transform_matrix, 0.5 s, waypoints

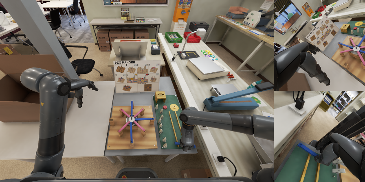R 310 -303 46, 0 0 -100, -99 16 0, 19, tips 17 29 124, 25 65 125, 6 64 125, -13 40 67. L 459 254 342, -1 1 -100, -94 34 1, 96, tips 17 13 122, 29 -106 123, 6 -107 125, -18 -107 121. Base. Head 0 49. Camera 129 0 759, 66 0 -75, 0 -100 0
right matrix: -0.157 -0.988 0.003 0.310 -0.988 0.157 0.005 -0.303 -0.005 -0.002 -1.000 0.046; gripper: 0.019; thumb: 0.017 0.029 0.124; index: 0.025 0.065 0.125; middle: 0.006 0.064 0.125; ring: -0.013 0.040 0.067
left matrix: -0.336 -0.942 -0.012 0.459 -0.942 0.336 0.006 0.254 -0.002 0.013 -1.000 0.342; gripper: 0.096; thumb: 0.017 0.013 0.122; index: 0.029 -0.106 0.123; middle: 0.006 -0.107 0.125; ring: -0.018 -0.107 0.121
base: 0.000 0.000 0.000
head: -0.001 0.848

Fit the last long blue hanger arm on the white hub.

right matrix: -0.157 -0.988 0.003 0.310 -0.988 0.157 0.005 -0.304 -0.005 -0.002 -1.000 0.025; gripper: 0.020; index: 0.025 0.066 0.125; ring: -0.013 0.041 0.066
left matrix: -0.336 -0.942 -0.011 0.459 -0.942 0.336 0.006 0.254 -0.002 0.013 -1.000 0.342
